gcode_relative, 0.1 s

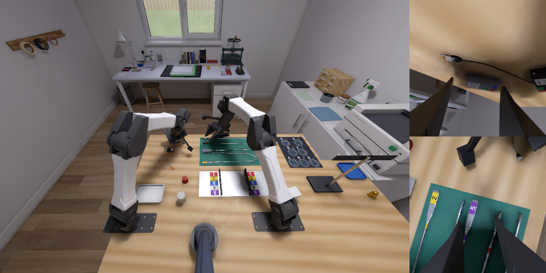R 455 -25 959, -22 45 -87, 90 44 0, 44. L 504 171 887, 50 36 -79, -59 80 -1, 64. Camera -79 -1 1517, 70 -1 -72, -1 -100 0

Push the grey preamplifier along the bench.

T1 G91 G1 X0.0 Y0.0 Z0.0 A0.0 B0.0 C0.0 S44.2
T2 G91 G1 X0.4 Y-0.2 Z-0.1 A0.0 B0.0 C0.0 S58.0
